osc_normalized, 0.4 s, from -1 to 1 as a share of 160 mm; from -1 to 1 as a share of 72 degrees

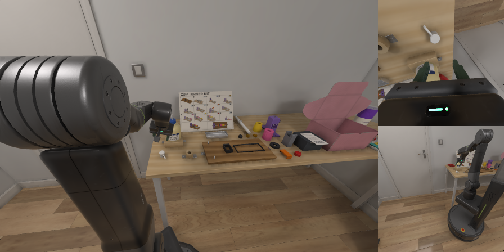R 460 -245 904, 46 -7 -88, 51 83 20, 59. Head -34 31. Camera -95 -52 1318, 71 -48 -51, -57 -82 0

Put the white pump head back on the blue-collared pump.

[-0.106, 0.055, -0.220, -0.118, -0.078, 0.177, -0.07, 0.000, 0.000]
